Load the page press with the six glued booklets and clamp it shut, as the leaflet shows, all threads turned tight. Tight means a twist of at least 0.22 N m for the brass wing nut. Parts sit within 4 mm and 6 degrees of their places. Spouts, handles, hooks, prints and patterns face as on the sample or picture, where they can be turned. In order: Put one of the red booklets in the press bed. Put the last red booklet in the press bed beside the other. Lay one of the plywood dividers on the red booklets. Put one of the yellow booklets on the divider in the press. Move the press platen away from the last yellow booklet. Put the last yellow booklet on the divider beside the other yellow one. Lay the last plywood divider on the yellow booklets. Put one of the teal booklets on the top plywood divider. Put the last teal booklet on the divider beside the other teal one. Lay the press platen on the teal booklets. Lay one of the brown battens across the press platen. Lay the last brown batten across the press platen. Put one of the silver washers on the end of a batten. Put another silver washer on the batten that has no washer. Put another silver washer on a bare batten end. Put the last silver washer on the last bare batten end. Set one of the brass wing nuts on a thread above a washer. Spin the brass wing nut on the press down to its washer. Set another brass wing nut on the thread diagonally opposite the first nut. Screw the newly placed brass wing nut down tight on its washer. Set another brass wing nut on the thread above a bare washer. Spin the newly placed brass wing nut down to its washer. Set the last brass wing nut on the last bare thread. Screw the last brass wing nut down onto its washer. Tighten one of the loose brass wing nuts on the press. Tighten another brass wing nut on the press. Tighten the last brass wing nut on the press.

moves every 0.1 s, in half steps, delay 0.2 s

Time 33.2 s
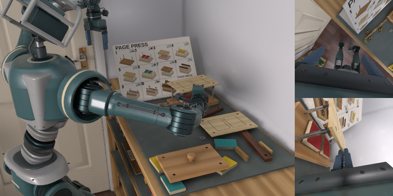C526 R556653585516501599501400501004e527625464 L442606610500600499573499432110e368564623

R500524500494500498500
R500522500496500498500
R500512500498500498500
hold
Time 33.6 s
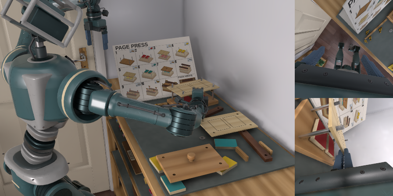C526 R556658585516504599499400505004e527626465 L442606610500600499573499432110e368564623

R500500500
hold
R500500500500500500510
hold
hold
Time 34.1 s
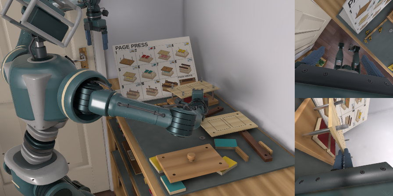C526 R556658585516505599499400505010e527626465 L442606610500600499573499432110e368564623

hold
R500502498498500500500
R500504498492500496500
R500506500486500494500
R500508502482500492500
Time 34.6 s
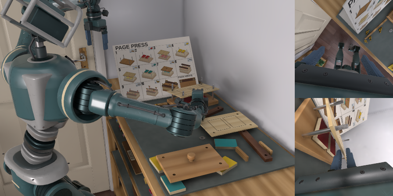C526 R556658585516507598497400508014e527625464 L442606610500600499573499432110e368564623

R500512500478500490500
R500514498478500488500
R500516500478500488500
R500520500478500490500
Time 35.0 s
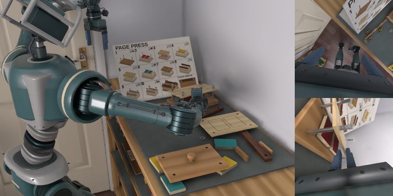C526 R556661585517521596490403522014e527623464 L442606610500600499573499432110e368564623

R500522500480500492514
R502520496486500494500
R504516492492500496500
R508508484496500498500
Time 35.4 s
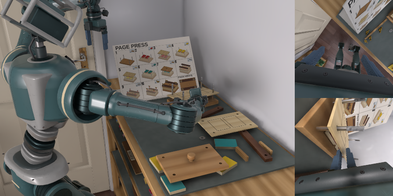C526 R556664585519532593484408535023e527622465 L442606610500600499573499432110e368564623

R512502478
R512500476
R508500480
R504500490
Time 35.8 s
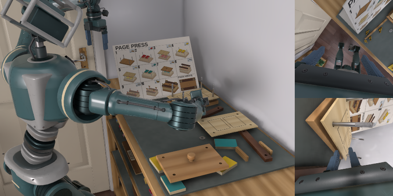C526 R558666581519534592483409537028e527618464 L442606610500600499573499432110e368564623

hold
hold
hold
R502484494
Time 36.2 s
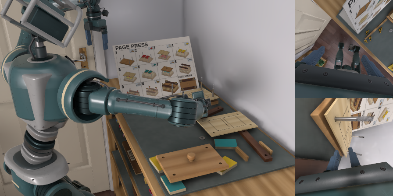C526 R559666579519534592483409537028e527616463 L442606610500600499573499432110e368564623

R506468488500502500538
R510456474500508504500
R508458462500514512500
R508474462500518514500
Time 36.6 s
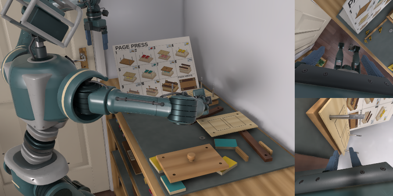C526 R561660576521534591485409538041e527612460 L442606610500600499573499432110e368564623

R508490468498518514500
R508502468496518514500
R506498470498518514500
R506500468500520514500e484518472
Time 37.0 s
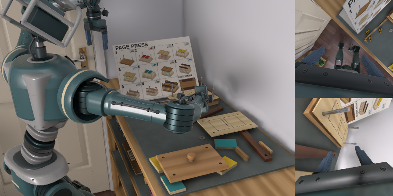C526 R562657568530538587500408540066e523616451 L442606610500600499573499432110e368564623

R510502454498530520500
R512506434496540530500
R514502424498546534500
R512506422498548536500
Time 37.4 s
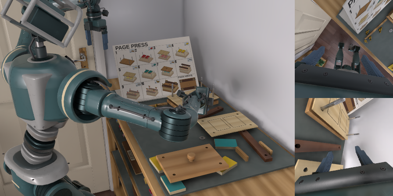C526 R565657556544547576528412538066e519617444 L442606610500600499573499432110e368564623

R512508422496550538500
R510508422496548538500
R510506420496548536500
R508506420496548536500
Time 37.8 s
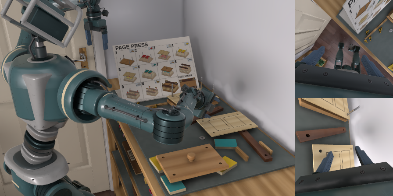C526 R567658541553561559559423526066e515614437 L442606610500600499573499432110e368564623

R506506422496548536500
R508506422496548536500
R506506420496548536500
R504506420496548536500
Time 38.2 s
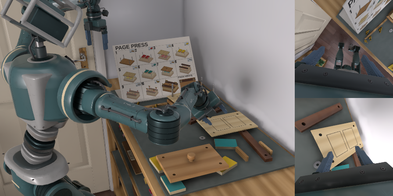C526 R569660521551579534584446498066e512611433 L442606610500600499573499432110e368564623

R504506422496548536500
R504506422496548536500
R502504422496548536500
R500504424496548536500
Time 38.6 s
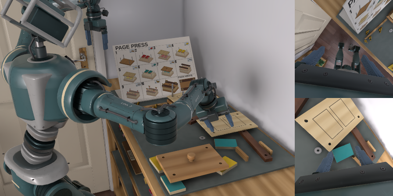C526 R569661504537592515589469467066e510610431 L442606610500600499573499432110e368564623

R500504424496548536500
R500504424496548536500
R500504428496546534500
R498506434496544532500
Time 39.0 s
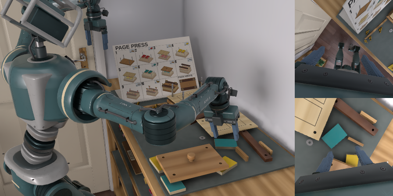C526 R569661489517598504579489440066e510609431 L442606610500600499573499432110e368564623

R498514452496532524500
R500524474498516512500
R502520490498506504500
R502508496
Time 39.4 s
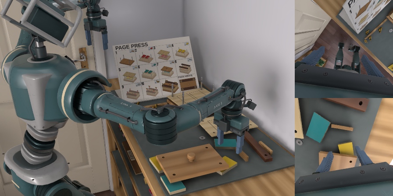C526 R569665478500600500563500423066e510610432 L442606610500600499573499432110e368564623

hold
hold
R500516500
R500532500
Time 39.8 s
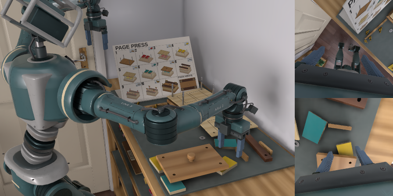C526 R569666478500600499563499422066e511610432 L442606610500600499573499432110e368564623

R500544498
R502548498
R502540500
R500526500
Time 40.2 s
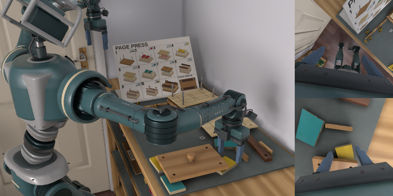C526 R569675478499600499563499422066e511611432 L442606610500600499573499432110e368564623

R500512500
R500504500
hold
R500500500500500502484
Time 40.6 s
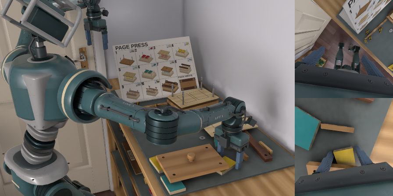C526 R570678478500600499563499422066e511611433 L442606610500600499573499432110e368564623

hold
hold
hold
hold
hold
